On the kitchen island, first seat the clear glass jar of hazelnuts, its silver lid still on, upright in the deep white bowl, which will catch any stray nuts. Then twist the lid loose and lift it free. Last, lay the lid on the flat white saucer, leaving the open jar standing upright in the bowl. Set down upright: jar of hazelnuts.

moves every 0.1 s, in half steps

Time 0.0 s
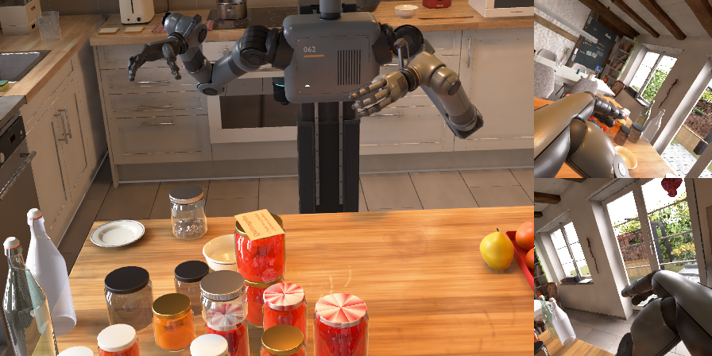C525 R420635715504553415405476480096t517487622i529606624m506607625r482607621e446676827 L550643672407536501507518598096t517513622i529394624m506393625r482393621e639691747

hold
R500504500 L500504500
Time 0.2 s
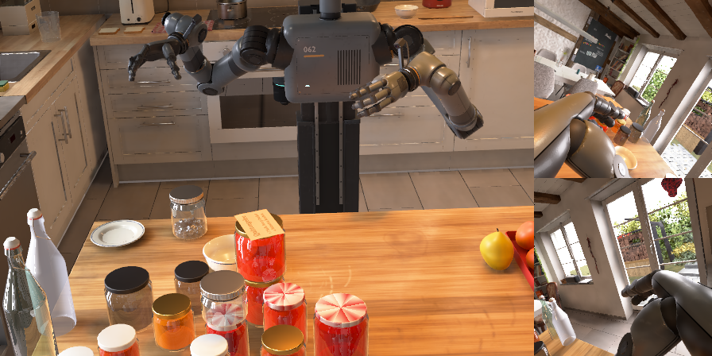C525 R421635715504553415405476480096t517487622i529606624m506607625r482607621e446676827 L550643672407536501507518598096t517513622i529394624m506393625r482393621e639691747

R500514500e500514500 L500514500e500514500
R500526500e497528499 L500526500e499528498
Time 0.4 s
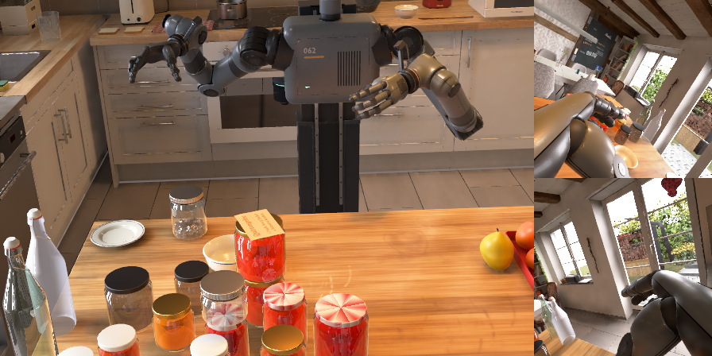C525 R421637715504553415405476480096t517487622i529606624m506607625r482607621e447677828 L550646673407536501507518598096t517513622i529394624m506393625r482393621e639692748

R500538500e500538500 L500538500e500540500
R500548500e508544503 L500548500e500544504
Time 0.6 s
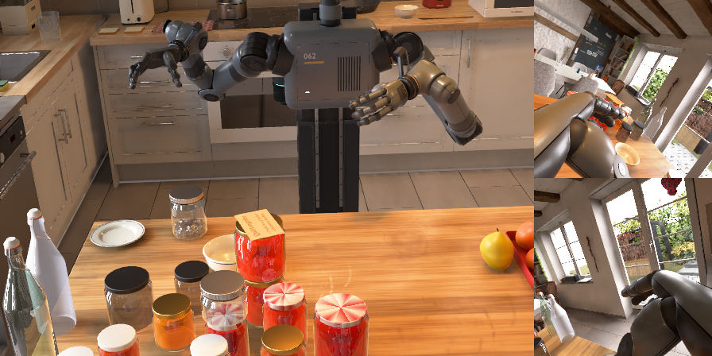C525 R420642715504553415405476480096t517487622i529606624m506607625r482607621e447681828 L550650672407536501507518598096t517513622i529394623m506393625r482393621e639696748

R500552500e511548504 L500552500e501546506
R500546500e504544500 L500546500e501542502
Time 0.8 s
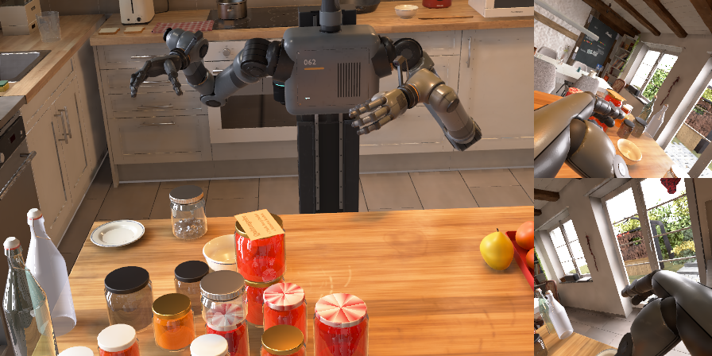C525 R420646715504552415405476480096t517487622i529606624m506607625r482607621e448687828 L549655672407536501507518598096t517513622i529394624m506393625r482393621e639701748

R500540500e500540500 L500540500e500540500
R500540500e500540500 L500540500e500540500
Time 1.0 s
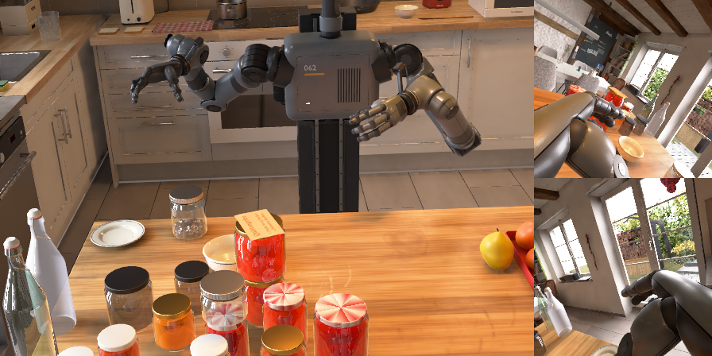C525 R420652715504552415405476480096t517487622i529606624m506607625r482607621e448691828 L549660672407536501507518598096t517513622i529394624m506393625r482393621e639705749

R500540500e500540500 L500540500e500540500
R501538502e497538499 L500538500e501540497
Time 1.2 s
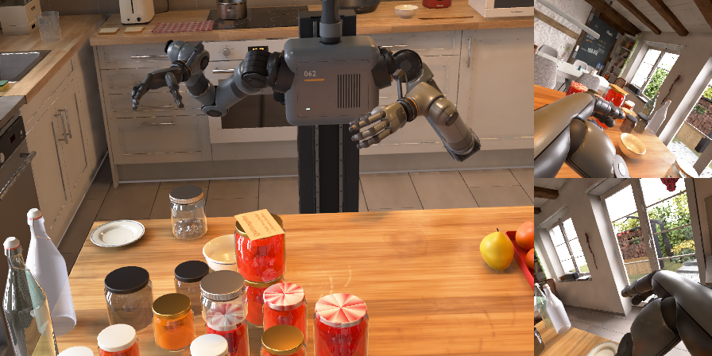C525 R420656715504553415405476480096t517487622i529606624m506607625r482607621e448696828 L549665672407535501507518598096t517513622i529394624m506393625r482393621e639710749

R501538502e497540499 L500538500e499540498
R500542500e500542500 L502542499e500542500
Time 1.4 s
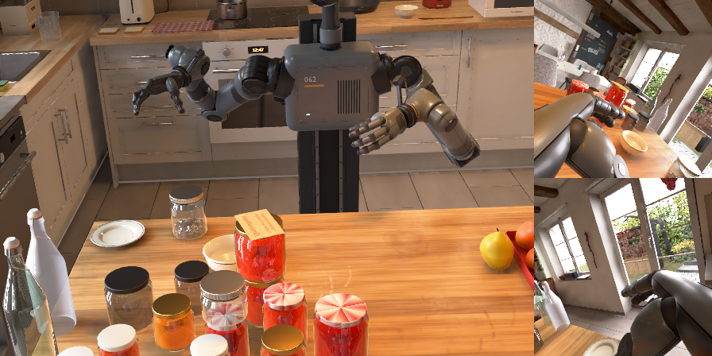C525 R421661715504553415405476480096t517487622i529606624m506607625r482607621e448700828 L549669672407536501507518598096t517513622i529394624m506393625r482393621e639714748

R499542498e500542500 L502542499e500542500
R500540500e497540499 L500540500e500540500
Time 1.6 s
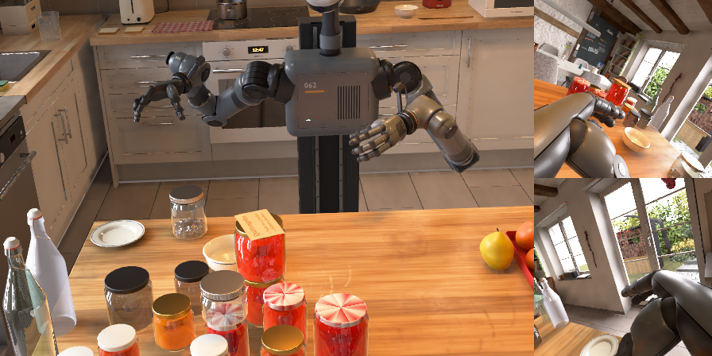C525 R420665715504553415405476480096t517487622i529606624m506607625r482607621e448705828 L550674672407536501507518598096t517513622i529394624m506393625r482393621e639719748

R500538500e497540499 L500538500e501540497
R500532500e492536497 L501532502e501538493
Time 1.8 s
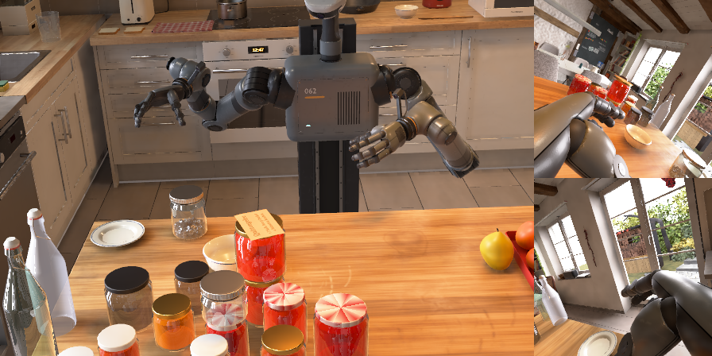C525 R420668715504553415405476480096t517487622i529606624m506607625r482607621e448709828 L550677672407536501507518598096t517513622i529394624m506393625r482393621e639723748

R500520500e489526496 L500520500e500528491
R500508500e495512498 L500508500e500512496
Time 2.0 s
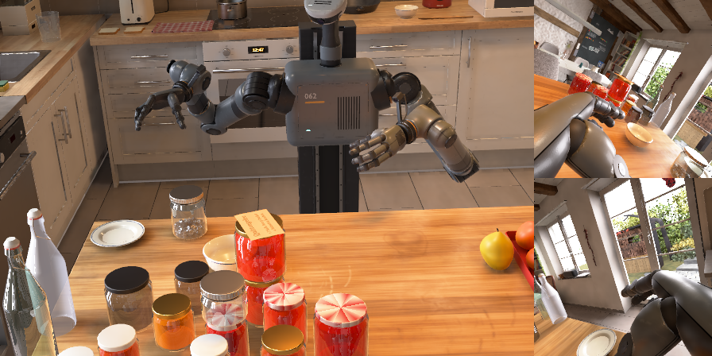C525 R420671715504553415405476480096t517487622i529606624m506607625r482607621e446712827 L550679672406535501507518598096t517513622i529394624m506393625r482393621e639727747

hold
hold
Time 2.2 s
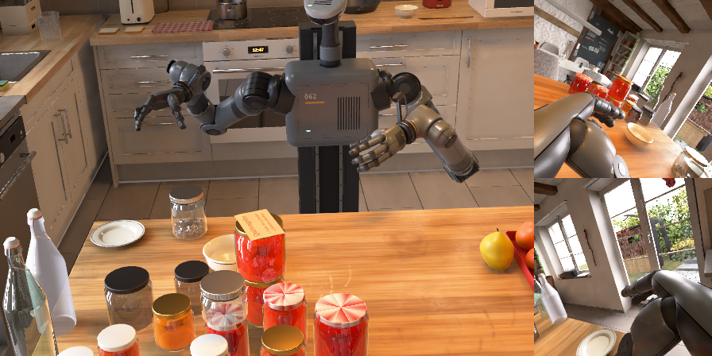C525 R420671715504553415405476480096t517487622i529606624m506607625r482607621e446712827 L550679672407536501507518598096t517513622i529394624m506393625r482393621e639727747

hold
hold
Le506496499
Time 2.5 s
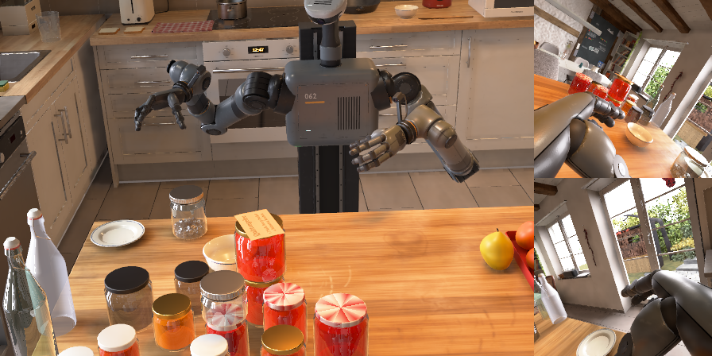C525 R420671715504553415405476480096t517487622i529606624m506607625r482607621e446712827 L550679672407536501507518598096t517513622i529394624m506393625r482393621e639727747

L498500501e533474501
Le557448501
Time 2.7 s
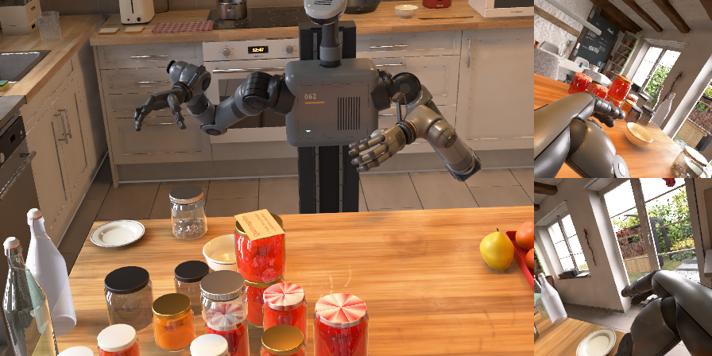C525 R420671715504553415405476480096t517487622i529606624m506607625r482607621e446712827 L549679672407536501507518598096t517513622i529394624m506393625r482393621e642724747

Le564434502
Le563430503
